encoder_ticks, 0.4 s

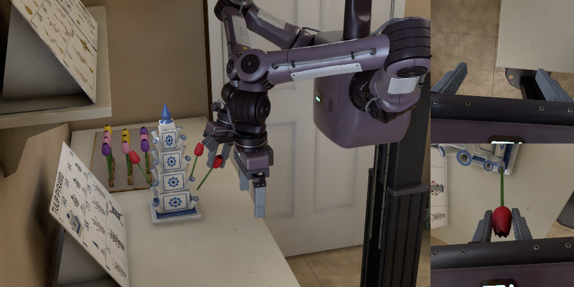R joints 124 19 -120 120 -61 1 79, 444 -50 203, 31 1 -95, -90 -32 -30, 30. L joints -25 130 29 109 -74 33 133, 445 335 298, 0 0 -100, 0 -100 0, 110. Torso joints 769. Base. Camera 703 1285 852, -17 -90 -40, -98 21 -5
3460,2267,688,3413,1353,2062,2942,30,1765,3531,2375,3290,1204,2422,3558,110,769,0,0,2048

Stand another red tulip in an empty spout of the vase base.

3440,2253,665,3404,1389,2029,2936,26,1763,3531,2375,3291,1205,2420,3559,110,770,0,0,2048
